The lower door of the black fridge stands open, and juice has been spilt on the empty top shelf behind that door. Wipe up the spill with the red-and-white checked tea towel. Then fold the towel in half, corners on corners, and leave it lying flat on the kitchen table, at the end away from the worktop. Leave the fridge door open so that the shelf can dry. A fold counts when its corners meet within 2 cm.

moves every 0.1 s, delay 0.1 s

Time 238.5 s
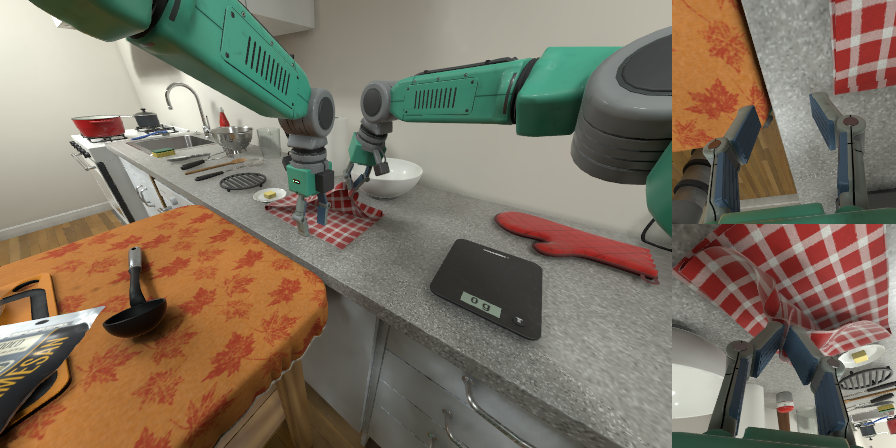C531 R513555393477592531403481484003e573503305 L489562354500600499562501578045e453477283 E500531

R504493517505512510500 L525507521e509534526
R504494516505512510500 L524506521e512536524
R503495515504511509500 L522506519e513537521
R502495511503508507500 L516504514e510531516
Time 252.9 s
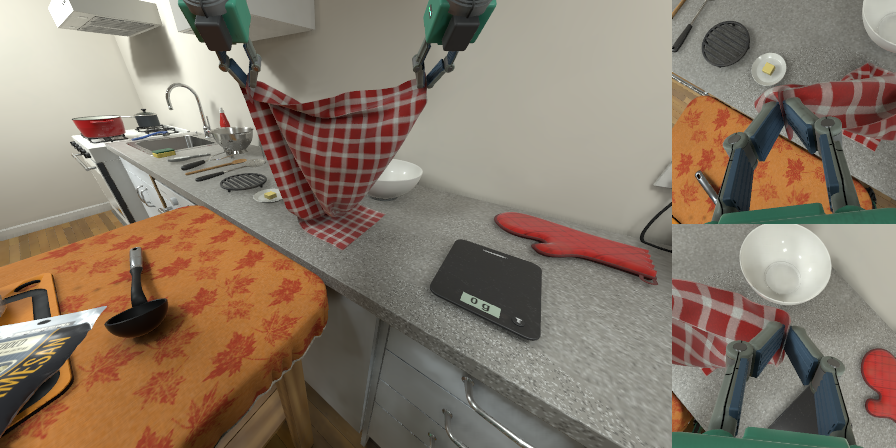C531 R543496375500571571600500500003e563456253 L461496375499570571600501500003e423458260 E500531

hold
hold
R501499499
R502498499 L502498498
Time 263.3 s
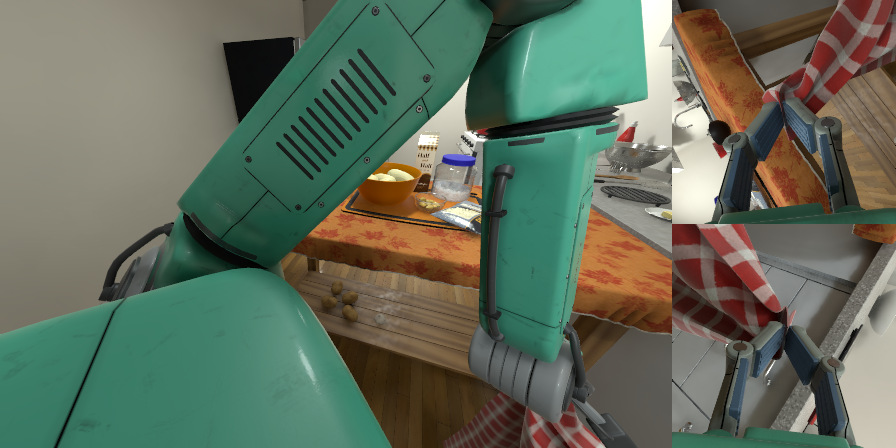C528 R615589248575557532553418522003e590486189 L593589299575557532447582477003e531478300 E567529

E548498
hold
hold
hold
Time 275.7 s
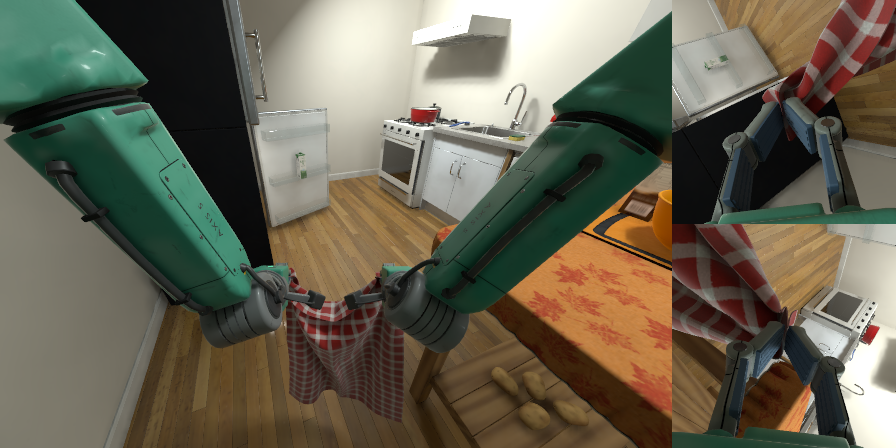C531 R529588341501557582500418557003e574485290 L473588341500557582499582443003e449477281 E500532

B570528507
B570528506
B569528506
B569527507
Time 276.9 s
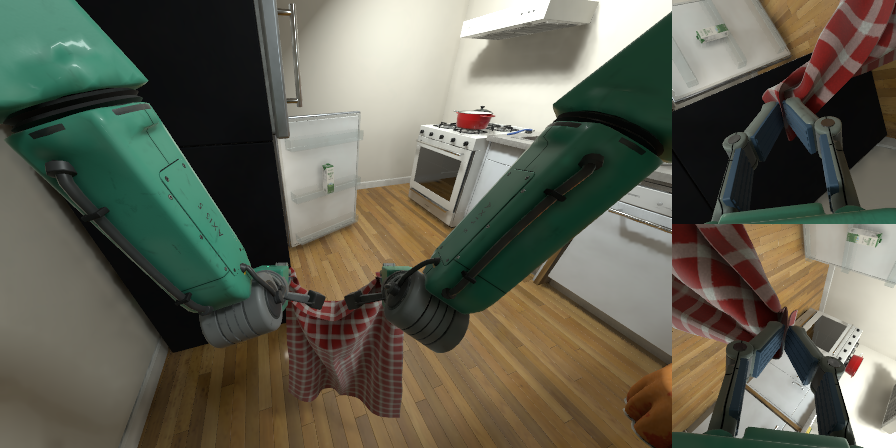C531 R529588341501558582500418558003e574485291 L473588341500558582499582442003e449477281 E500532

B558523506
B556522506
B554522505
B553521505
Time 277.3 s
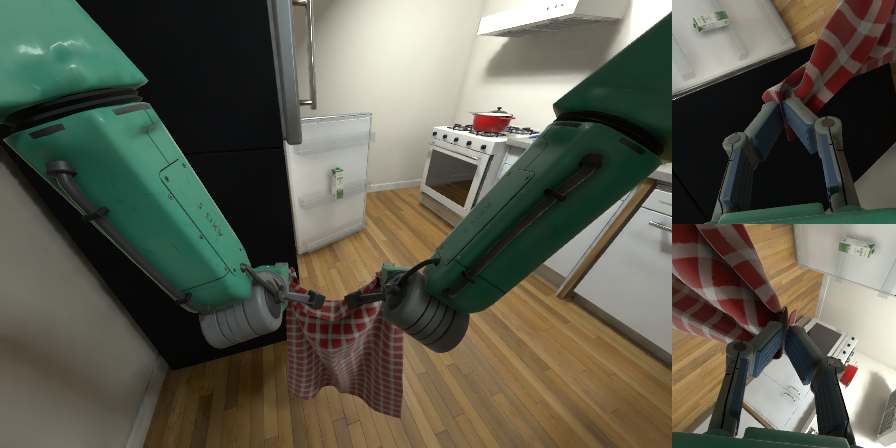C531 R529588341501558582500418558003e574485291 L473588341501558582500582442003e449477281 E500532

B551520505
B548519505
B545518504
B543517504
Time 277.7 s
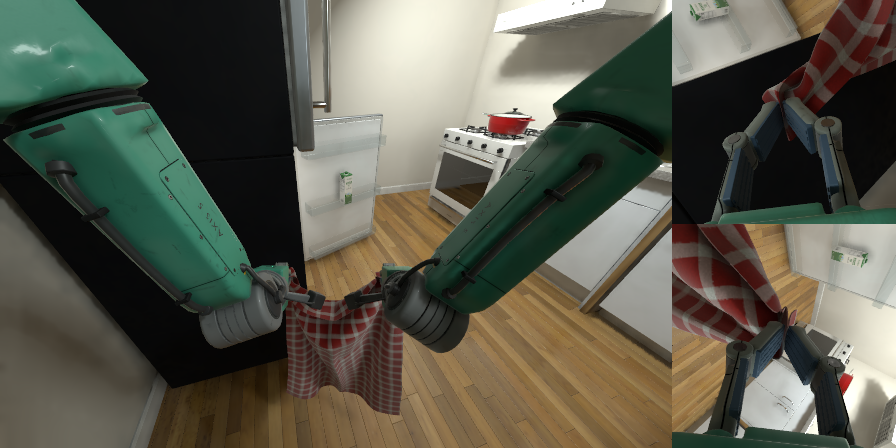C531 R529588341501558582500418558003e573485294 L473588341500558582499582442003e448477284 E500532

B540516504
B537515504
B535513503
B532512503
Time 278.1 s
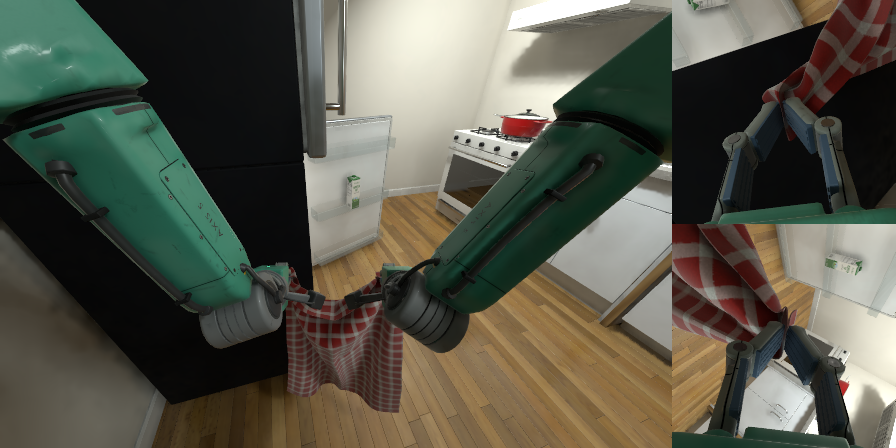C531 R529588341501557582500418557003e574485292 L474588341501557582500582443003e449477282 E500532

B529511503
B526511503
B523510502
B520508502
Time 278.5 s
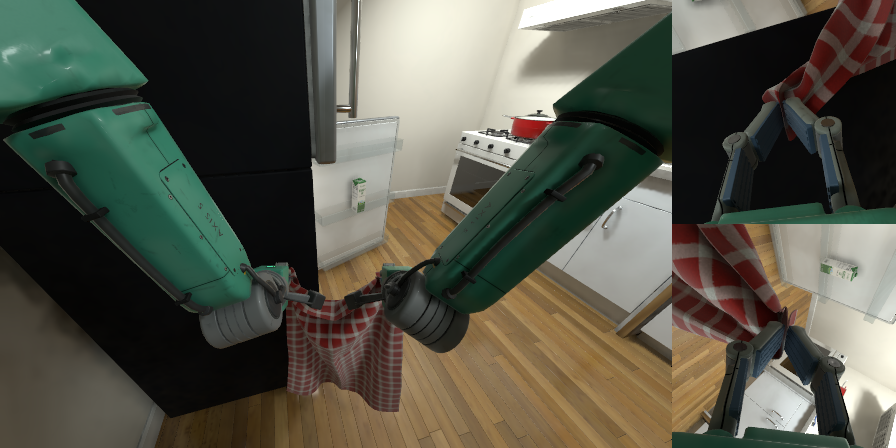C531 R529588341501558582500418558003e573485293 L473588341500558582500582442003e448477283 E500532

B517506502
B514505501
B511504501
B507503501
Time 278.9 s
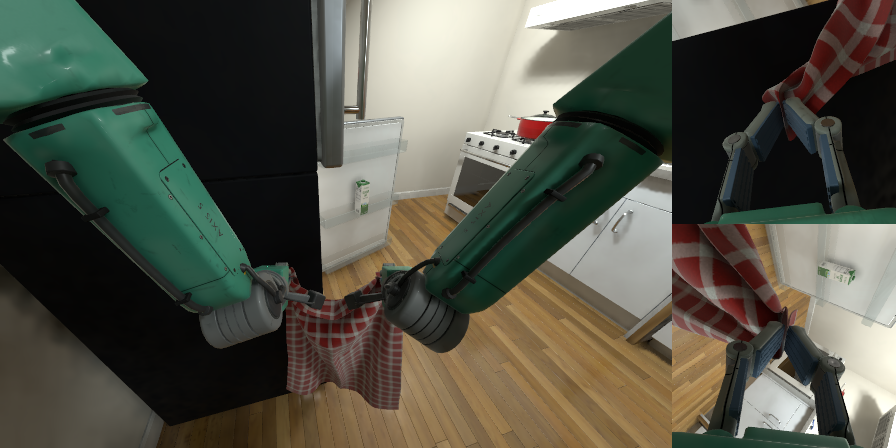C531 R529588341501558582500418558003e573485294 L474588341501557582500582443003e448477284 E500532

B504502500
hold
hold
hold
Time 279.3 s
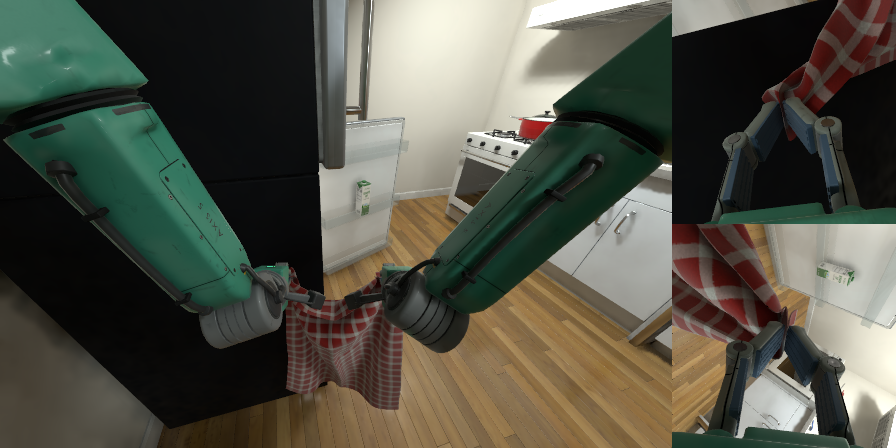C531 R529588341501557582500418557003e573485294 L474588341501557582500582443003e448477284 E500532

hold
hold
hold
hold
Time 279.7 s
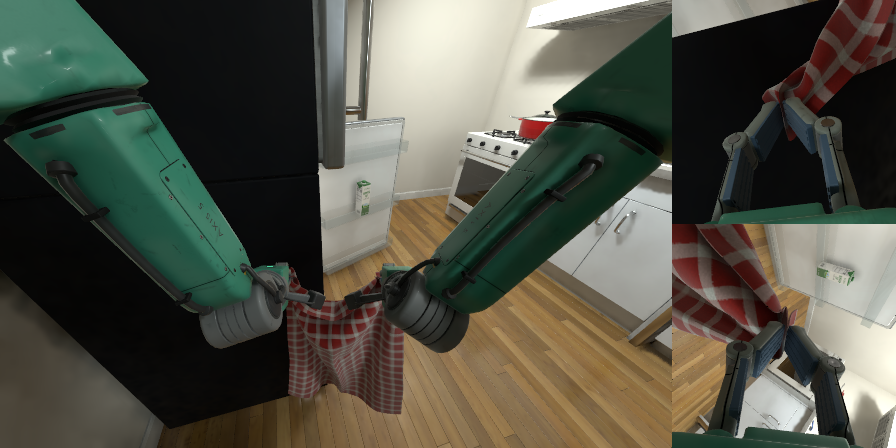C531 R529588341501557582500418557003e573485294 L473588341500557582500582443003e448477284 E500532

hold
hold
hold
hold
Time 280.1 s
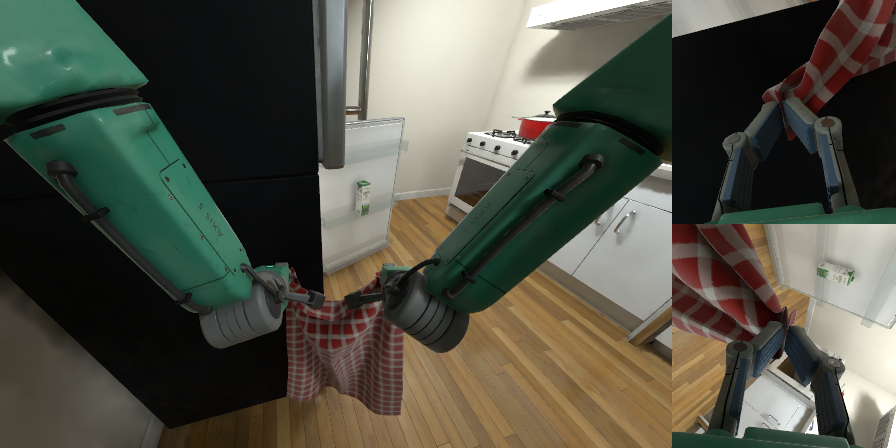C531 R529588341501557582500418557003e573485294 L473588341500557582500582443003e448477285 E500532

hold
hold
hold
hold
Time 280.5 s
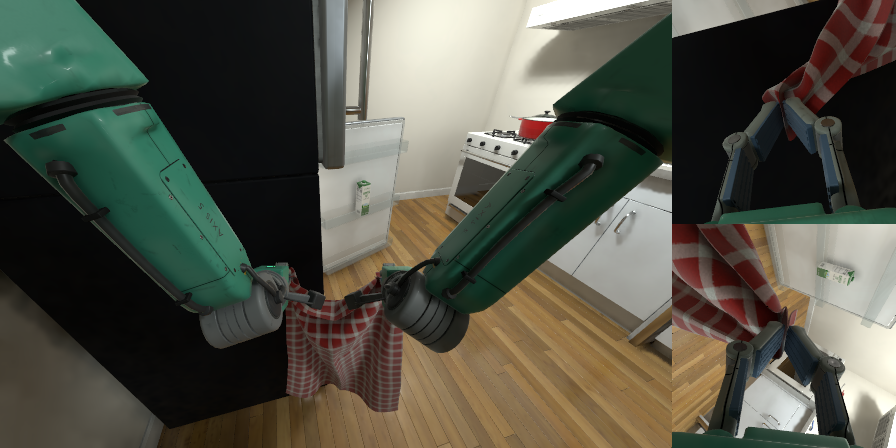C531 R529588341501557582500418557003e573485294 L473588341500557582500582443003e448477285 E500532

hold
hold
hold
B501498501
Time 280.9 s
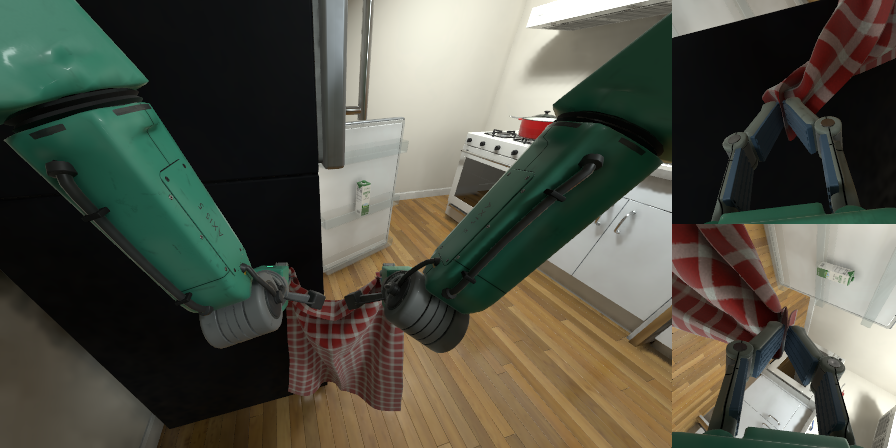C531 R529588341501557582500418557003e573485294 L473588341500557582500582443003e448477285 E500532

B501495504
B501492507
B502488510
B503484512
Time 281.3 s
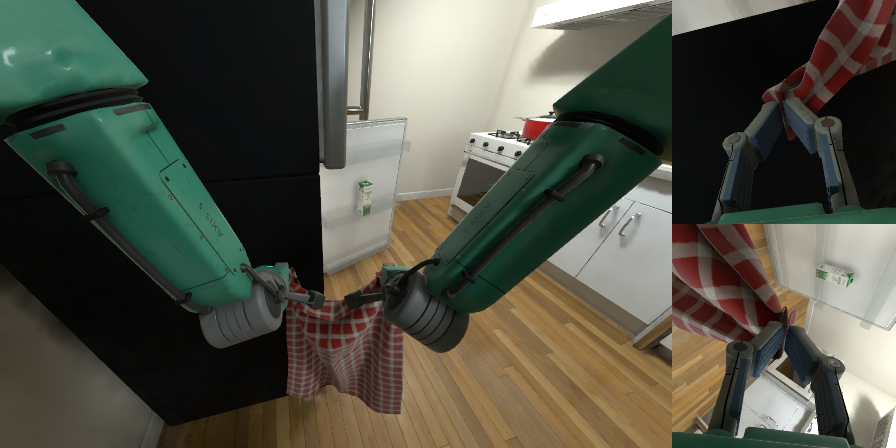C531 R529588341501557582500418557003e573485294 L474588341501557582500582443003e448477285 E500532

B504480515
B504477518
B505474520
B506471523
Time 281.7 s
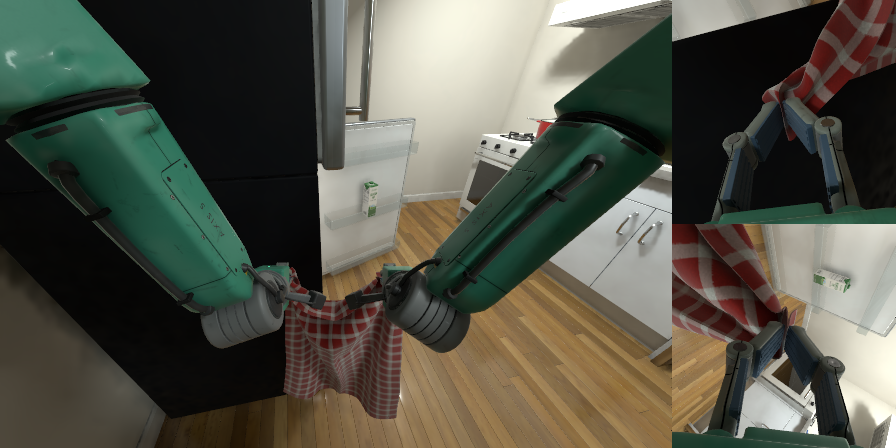C531 R529588341501557582500418557003e574485294 L474588341501557582500582443003e449477284 E500532

B506468526
B507465528
B508462530
B508459533
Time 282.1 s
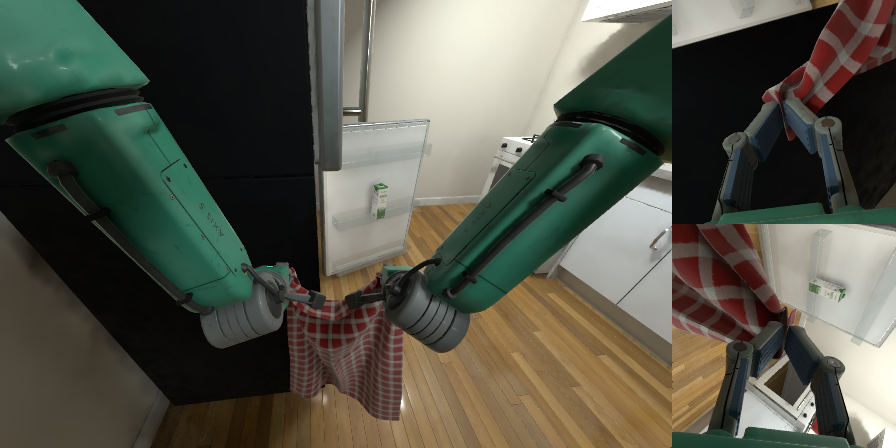C531 R529588341501557582500418557003e573485293 L474588341501557582500582443003e448477285 E500532

B508456535
B510453537
B511450540
B511448542
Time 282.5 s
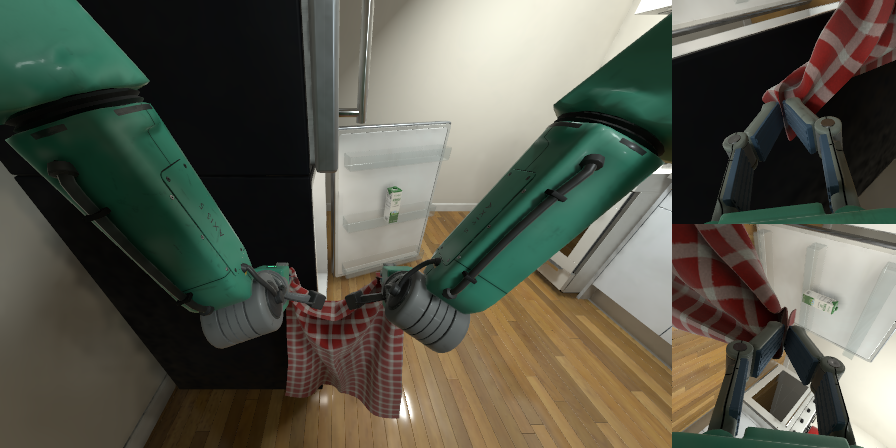C531 R529588341501557582500418557003e572485293 L474588341501557582500582443003e447477285 E500532

B511445543
B512443545
B512441547
B513439548
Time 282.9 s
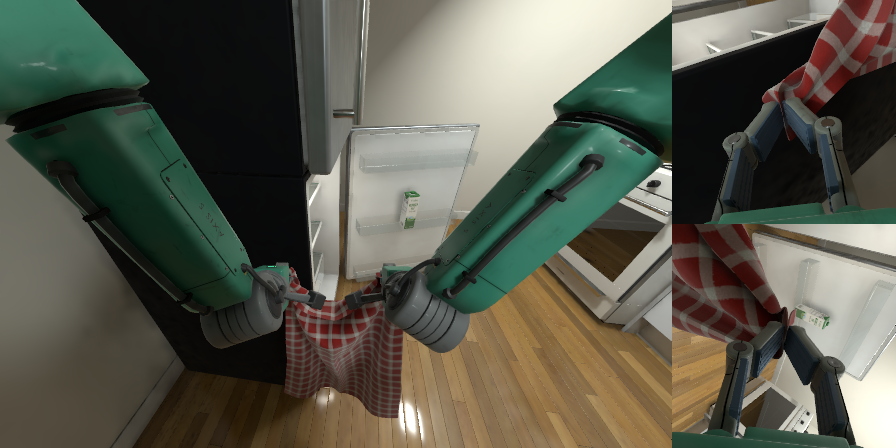C531 R529588341501557582500418557003e572485293 L474588341501557582500582443003e447477285 E500532

B514437550
B514436552
B514434553
B515432554
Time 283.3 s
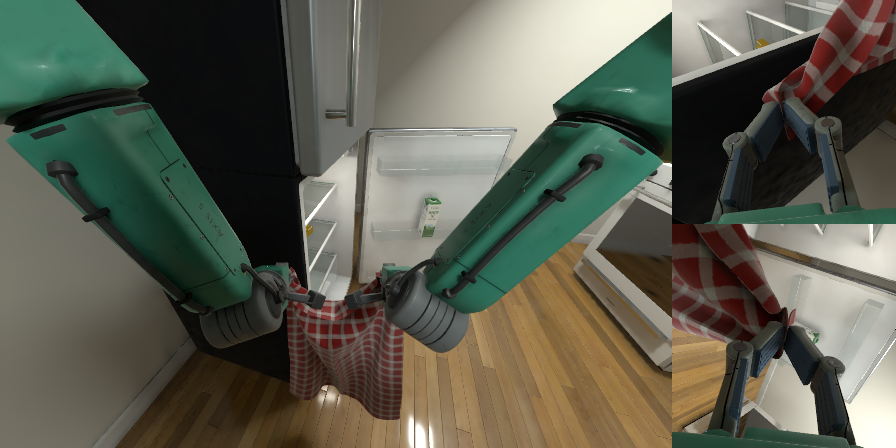C531 R529588341501557582500418557003e571485292 L474588341501557582500582443003e446477285 E500532

B516431555
B516430556
B516429557
B516428557
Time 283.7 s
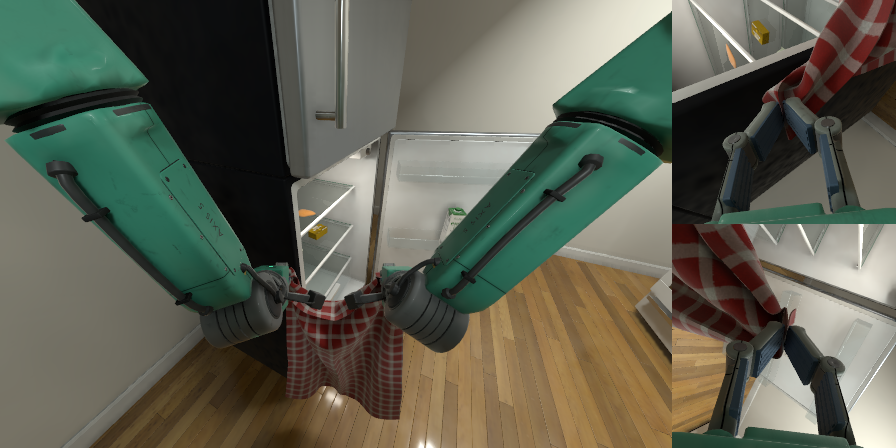C531 R529588341501557582500418557003e571485292 L474588341501557582500582443003e446477285 E500532

B516428557
B516427558
B516427559
B516427559
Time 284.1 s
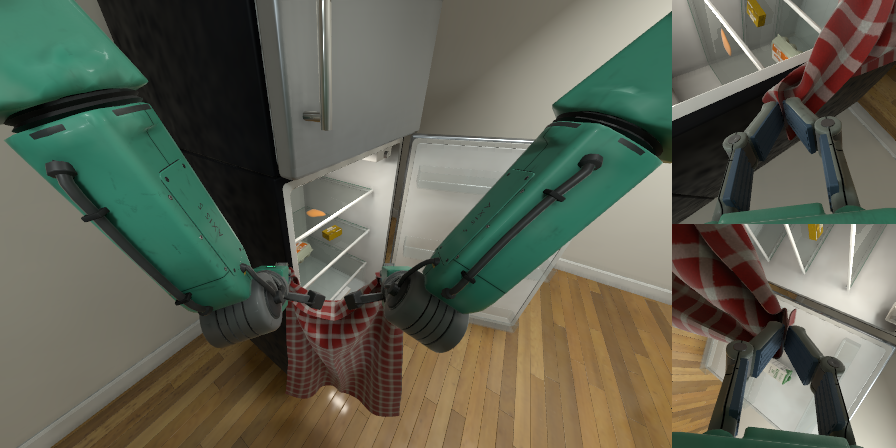C531 R529588341501557582500418557003e573485295 L474588341501557582500582443003e448477285 E500532

B517427558
B517427558
B516427558
B516428557
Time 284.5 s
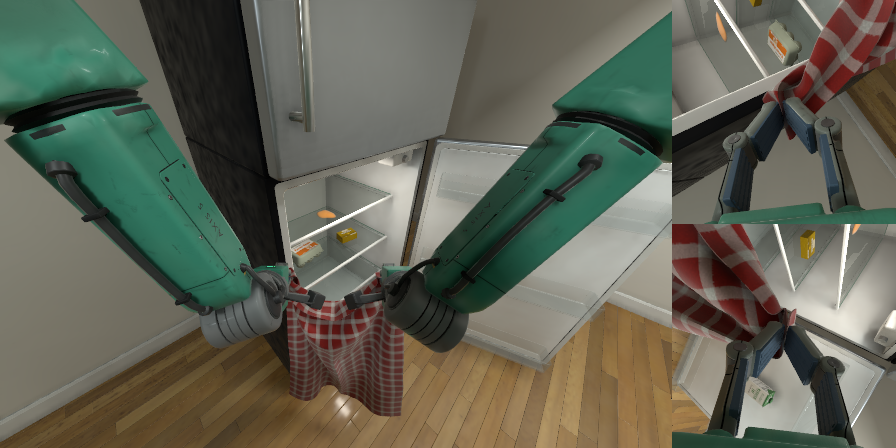C531 R529588341501558582500418558003e570485292 L473588341501557582500582443003e445477285 E500532

B516429557
B516430556
B515431555
B515431555
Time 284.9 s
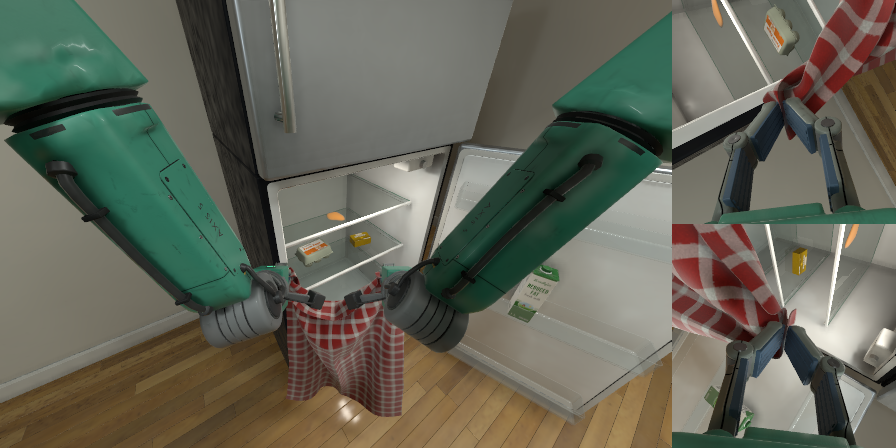C531 R529588341501557582500418557003e570485292 L473588341501557582499582443003e445477285 E500532

B515433554
B514435552
B514436550
B513438549
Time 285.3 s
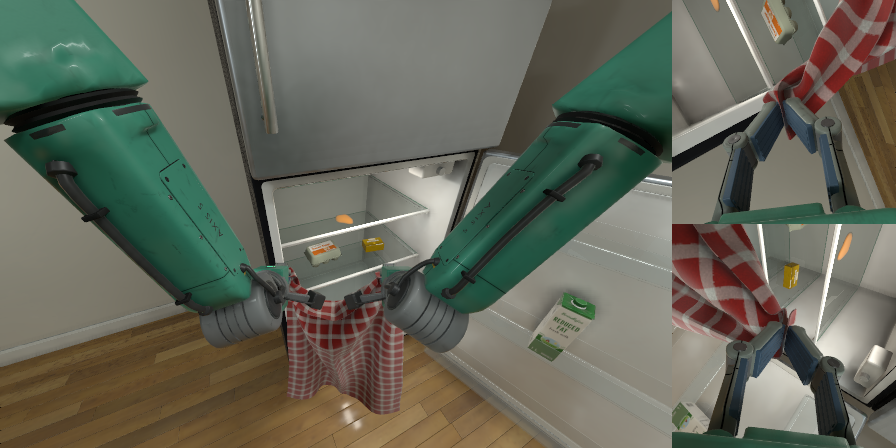C531 R529588341501558582500418558003e570485292 L473588341500557582499582443003e445477285 E500532

B513440548
B513442546
B512444545
B511447543
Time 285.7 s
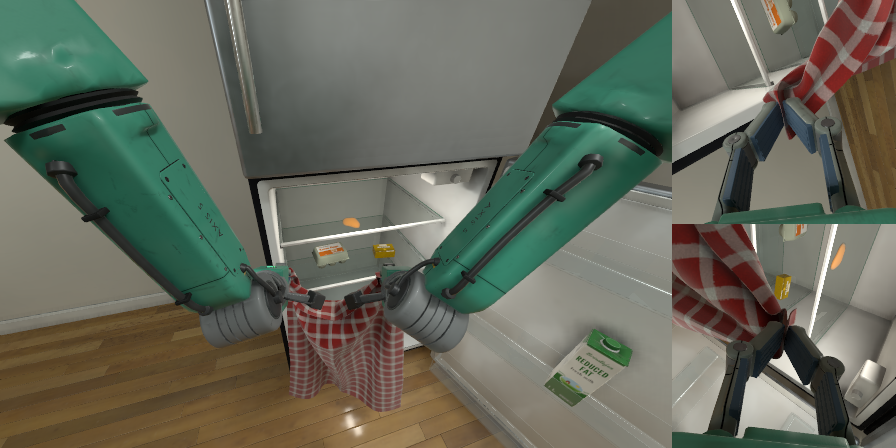C531 R529588341501557582500418557003e571485293 L473588341500557582499582443003e446477285 E500532

B510449541
B510451538
B510454536
B509457534
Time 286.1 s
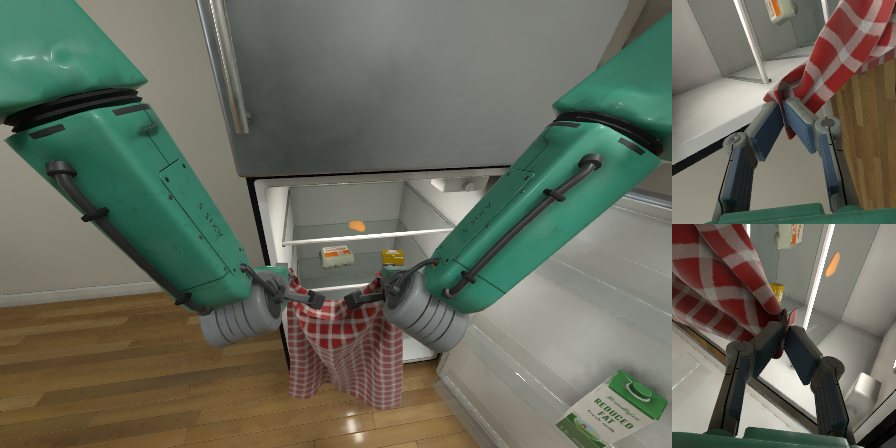C531 R529588341501557582500418557003e571485293 L473588341500557582499582443003e446477285 E500532

B508460532
B507463530
B506466527
B506469524
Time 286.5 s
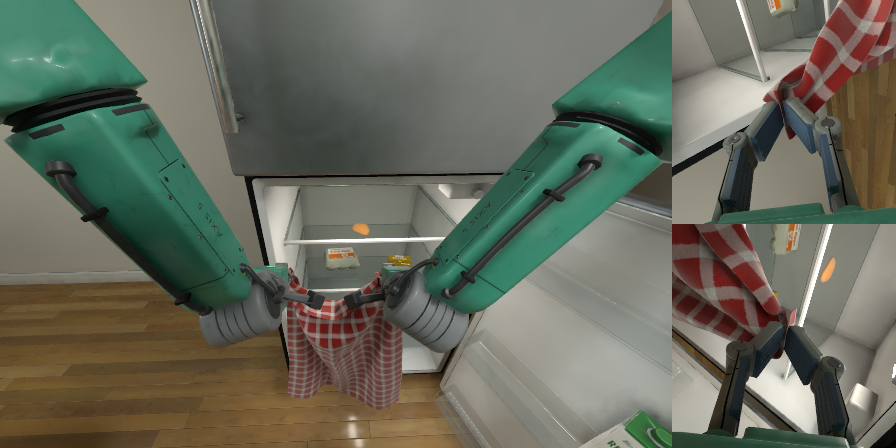C531 R528588341501558582501418558003e571485293 L473588341500557582499582443003e446477285 E500532

B506473522
B505476519
B503479516
B503483514
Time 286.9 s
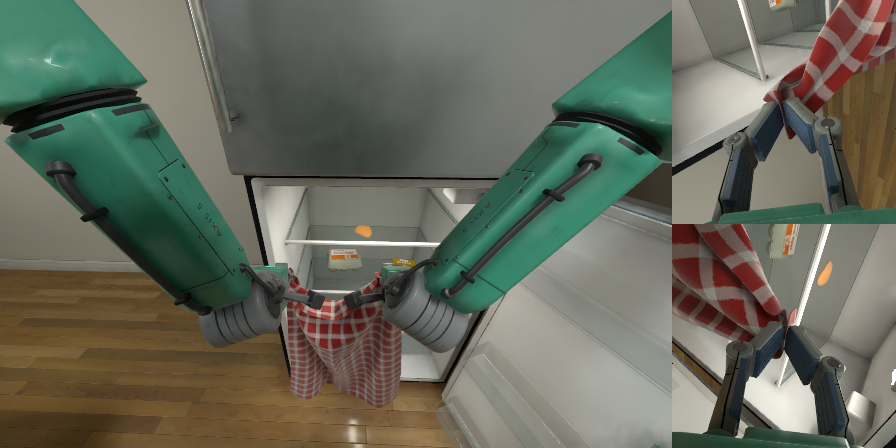C531 R528588341501558582500418558003e571485294 L473588341500557582499582443003e446477285 E500532

B503486511
B502489508
B501493506
hold
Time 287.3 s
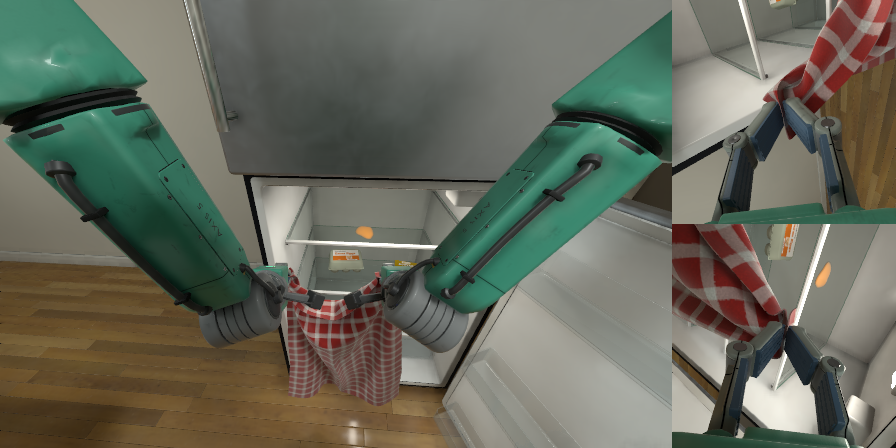C531 R528588341500558582500418558003e572485294 L473588341500558582499582442003e447477284 E500532

hold
hold
hold
hold
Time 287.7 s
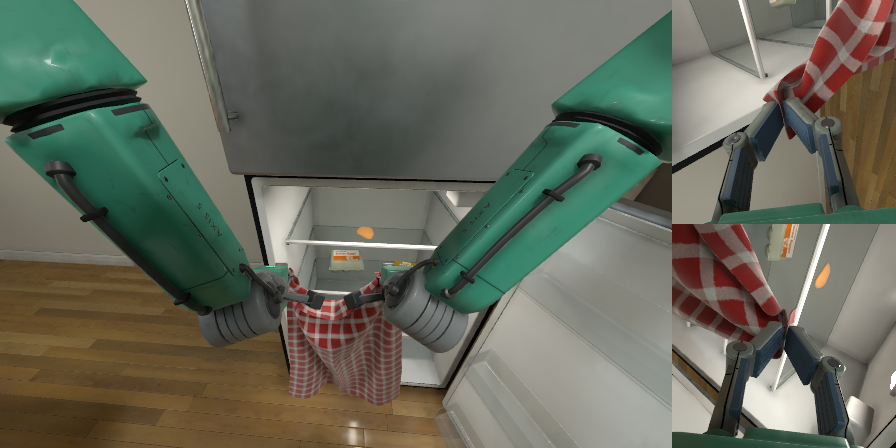C531 R528588341501557582500418557003e572485294 L473588341500557582500582443003e448477285 E500532

hold
hold
hold
hold
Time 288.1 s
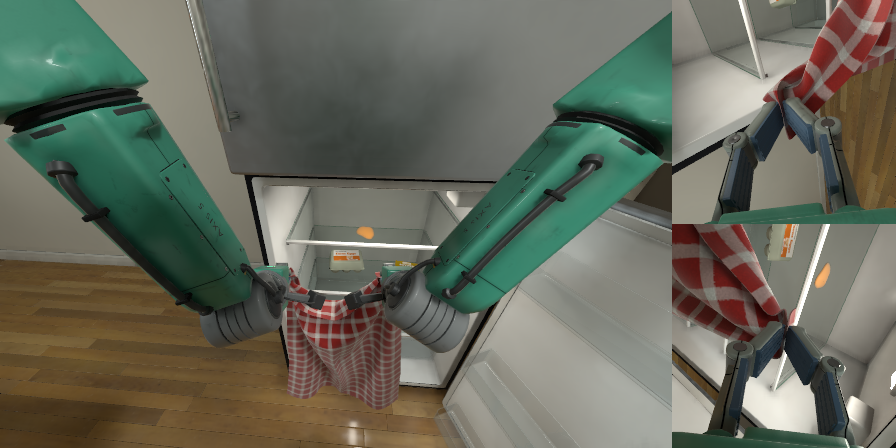C531 R529588341501557582500418557003e573485294 L473588341500557582499582443003e448477285 E500532

hold
hold
hold
hold
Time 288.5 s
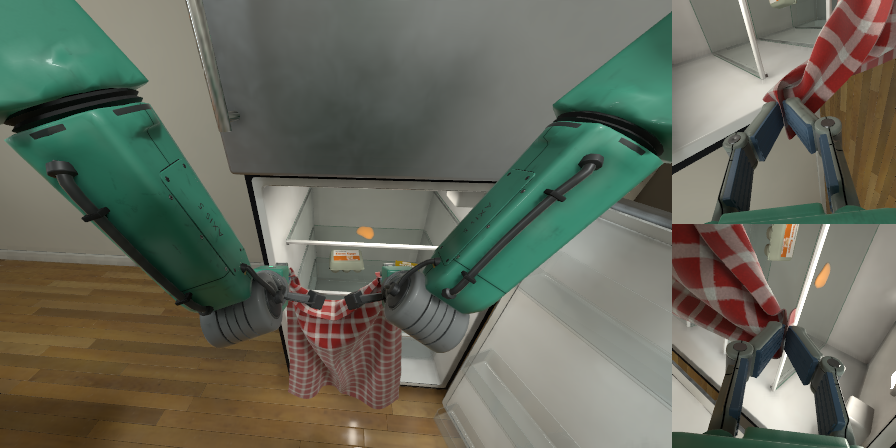C531 R529588341501557582500418557003e573485294 L473588341500557582499582443003e448477284 E500532

hold
hold
hold
hold
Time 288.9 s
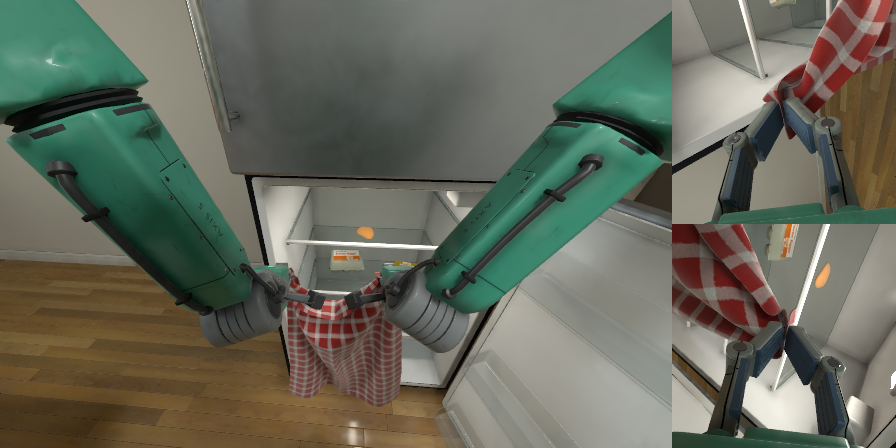C531 R529588341501557582500418557003e573485294 L473588341500557582500582443003e448477285 E500532

hold
hold
hold
hold
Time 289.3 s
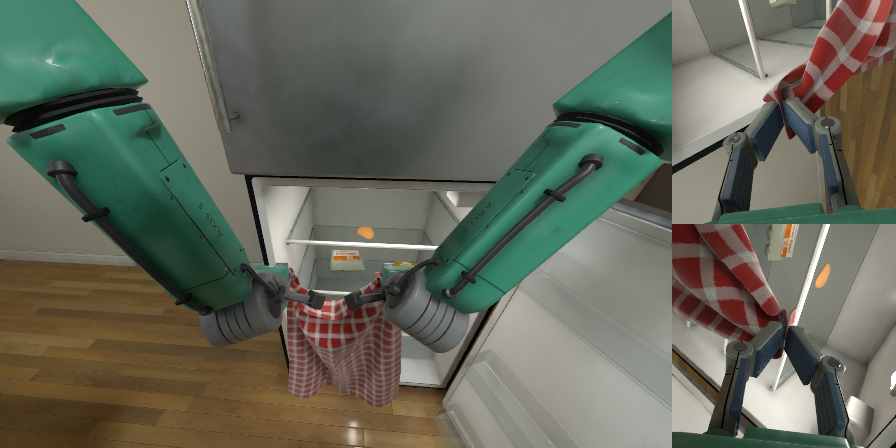C531 R529588341501557582500418557003e573485294 L473588341500557582500582443003e448477285 E500532

hold
hold
hold
hold
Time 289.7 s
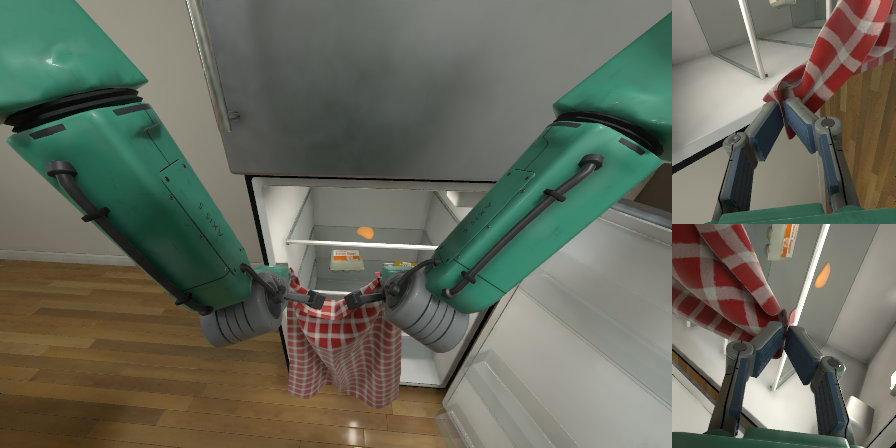C531 R529588341501557582500418557003e573485294 L473588341500557582500582443003e448477285 E500532

hold
hold
B504499505
B511496515
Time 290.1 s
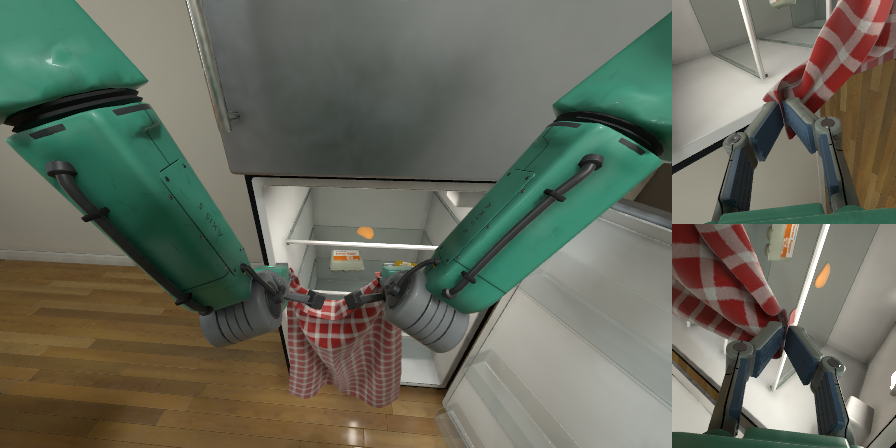C531 R529588341501557582500418557003e573485294 L473588341500557582500582443003e448477285 E500532

B515494519
B511495513
hold
hold
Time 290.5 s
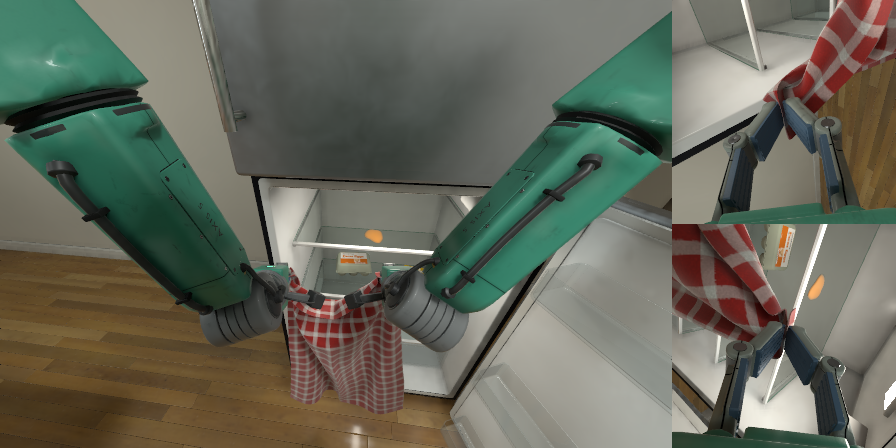C531 R529589340501558582500418558003e573485293 L473589341500558582500582442003e448477283 E500532

hold
hold
hold
hold
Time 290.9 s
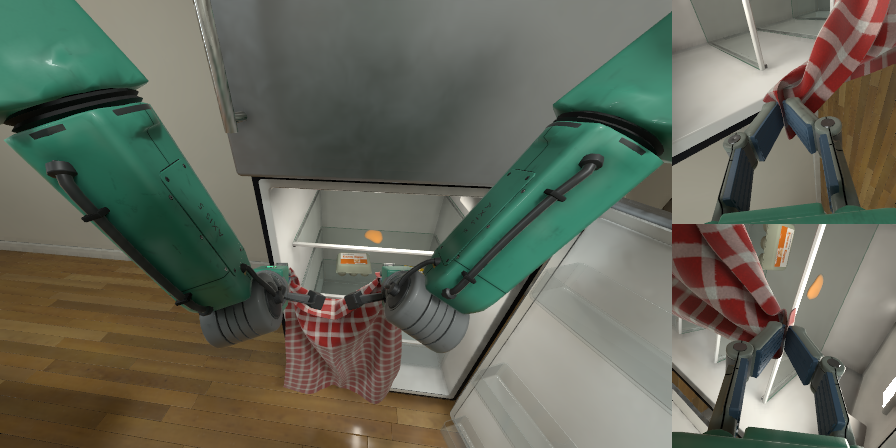C531 R529588341501558582500418557003e573485294 L473588341500557582499582443003e448477284 E500532

hold
hold
hold
R500499500 L500499500
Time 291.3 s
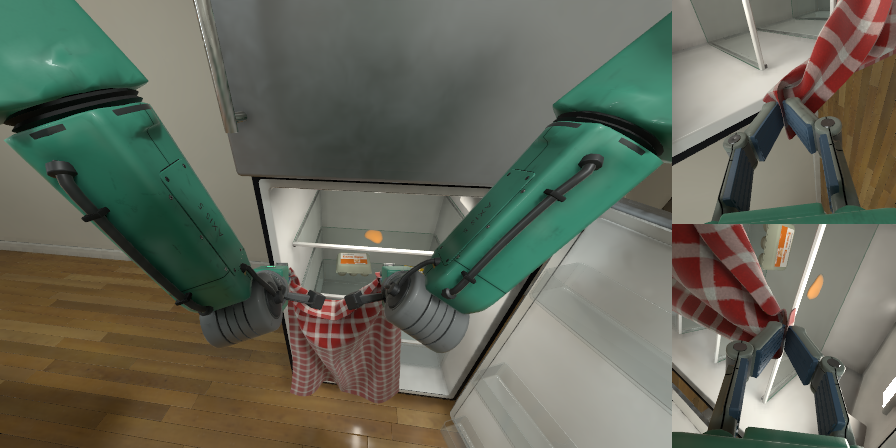C531 R529588341501557582500418557003e573485294 L473588341500557582500582443003e448477284 E500532

R503499504 L504499504501501500500
R507500509501500500500 L508500509501502500500
R513502517502500500500 L515500517502503500500e500510510
R518504525503499500500 L522501525503504499500e494517518
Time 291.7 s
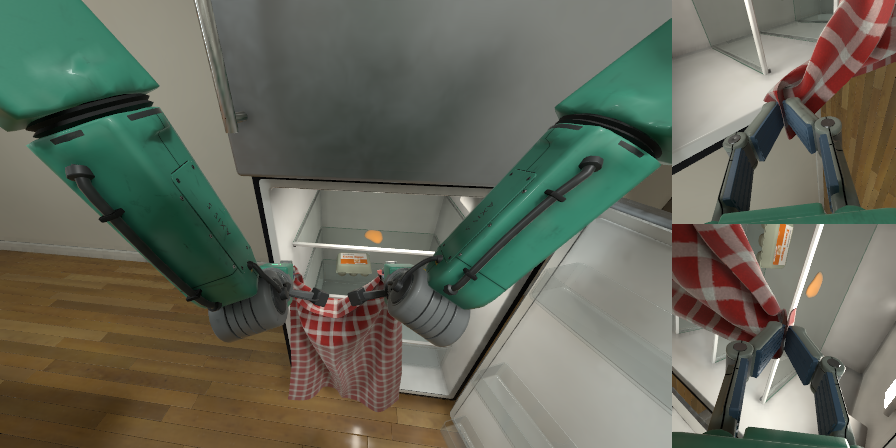C531 R531589344501557582501418557003e574486295 L476589344502557582498582443003e449478286 E500532

R522505532504499500500 L528502533504505499500e497521520
R525505536505499500500 L530502537505506499500
R526505537505499500500 L532502538505507499500e502525520
R525505538505500500500 L531502538504507499500e497528522
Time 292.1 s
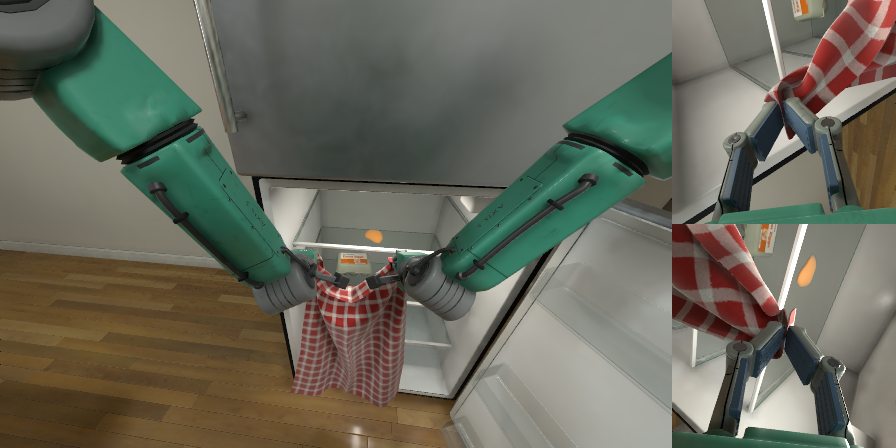C531 R541592359500552586500414552003e582490298 L489590359509552585495586449003e449486292 E500532

R520507540504500500500 L527505537504505499500e500528519
R515507542 L522507536503504499500
R508507543502500500500 L516509535502503500500
R503509545 L512511534502502500500
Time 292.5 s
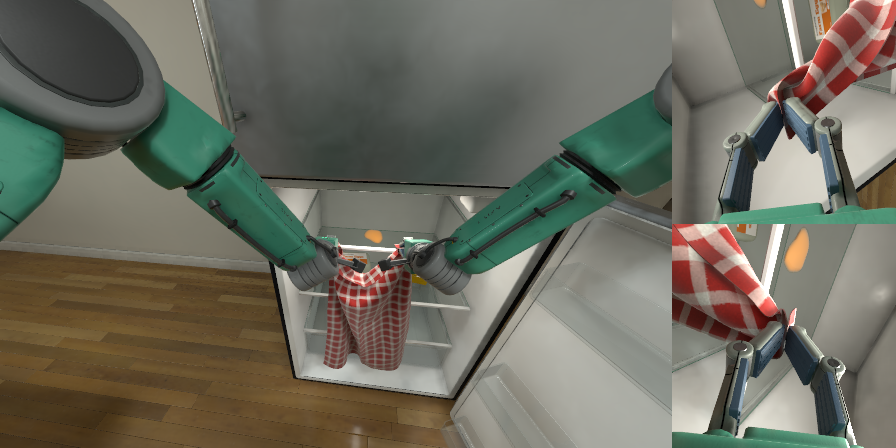C531 R549596377500548588500412548003e588498301 L500594376515548587492588453003e450497300 E500532

R499510547 L508513534e497534517
R496510548 L506513533e495536517
R495510548 L504512527
R496510547 L504510520
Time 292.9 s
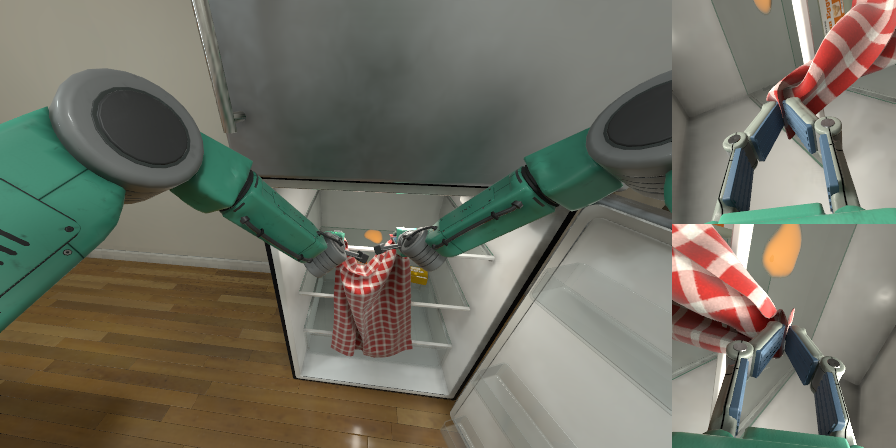C531 R550601399500547588500412547003e585509307 L504600391516547587491588454003e451510306 E500532

R497510547 L503507513
R497510546 L501505507
R496508542 L500504502
R496506535 L499503499
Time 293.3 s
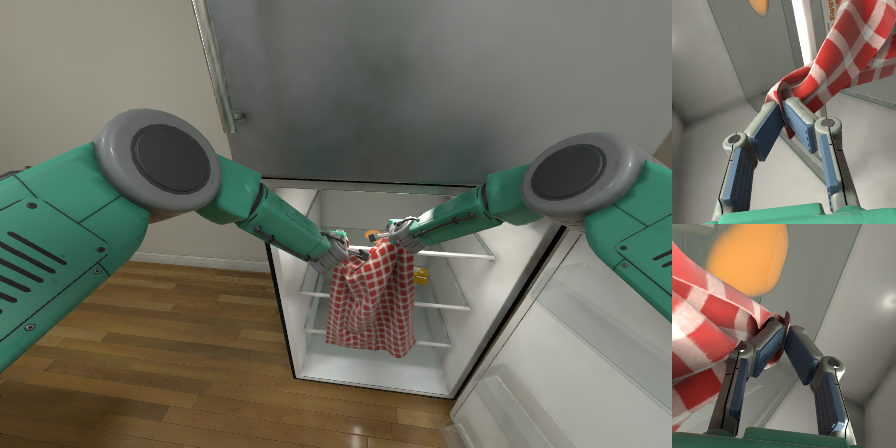C531 R549607420500547588500412547003e576524312 L505604397516547587491588454003e453518308 E500532

R496504524
R496501514 L499499499
R496499506 L499499499
hold
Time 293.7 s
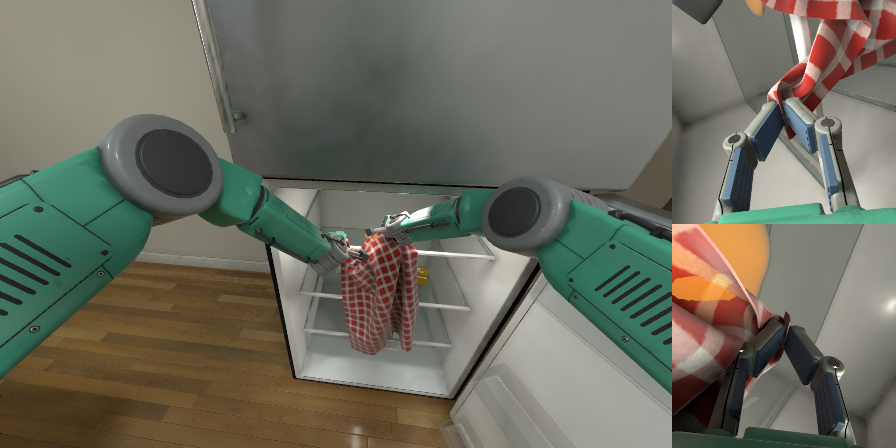C531 R548610430500547588500412547003e569536313 L505605397516547587491588454003e453519308 E500532

R499498498
hold
hold
hold
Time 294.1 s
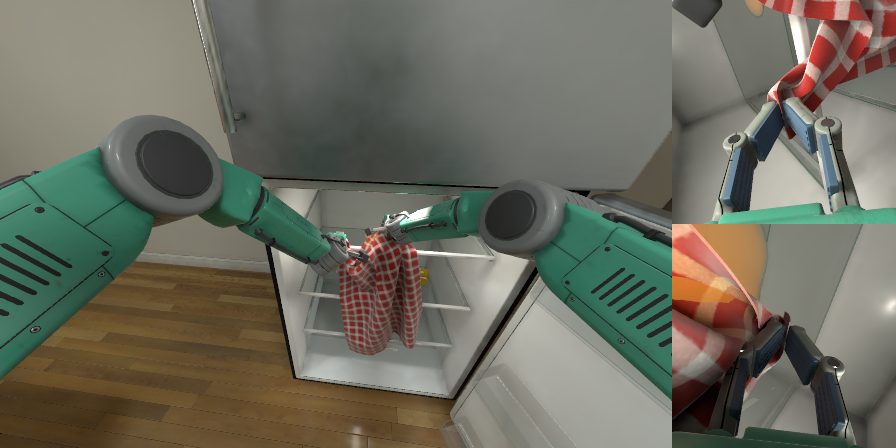C531 R548610431500547588500412547003e568537314 L505605397516547587491588454003e453519308 E500532

R499498497
L498498498
hold
R500498497
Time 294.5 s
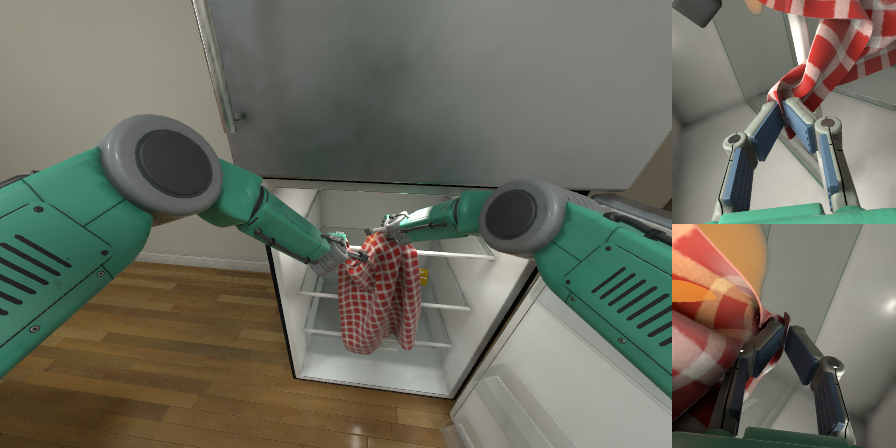C531 R548609430500547588500412547003e568537314 L505605396516547587491588454003e453519308 E500532

hold
hold
hold
hold
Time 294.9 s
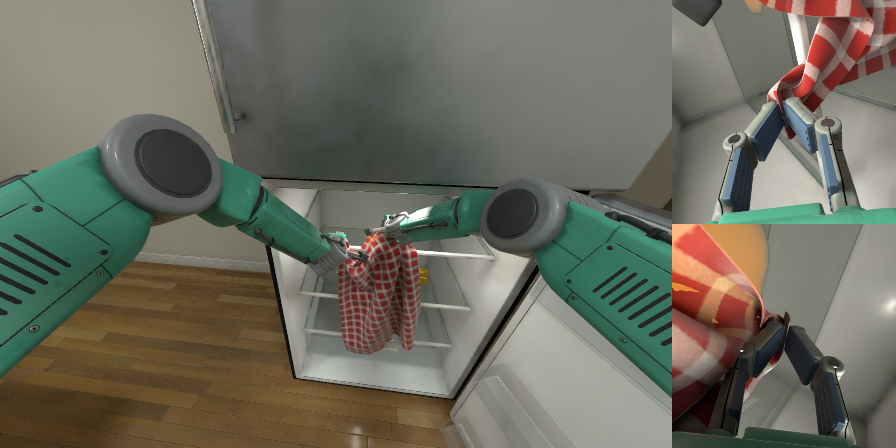C531 R548609430499547588500412547003e568537314 L505605397516547587491588454003e453519308 E500532

R500499498
R500500498
R499501498
R499501498
